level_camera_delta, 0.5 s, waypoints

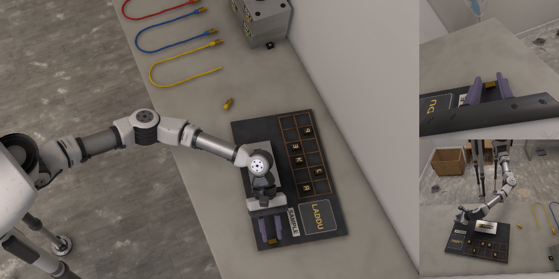R 168 1530 383, 16 54 -82, -98 0 -19, 33. Camera 2444, -1 91 41, 100 1 0

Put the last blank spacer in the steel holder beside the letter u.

R503526499500495500500
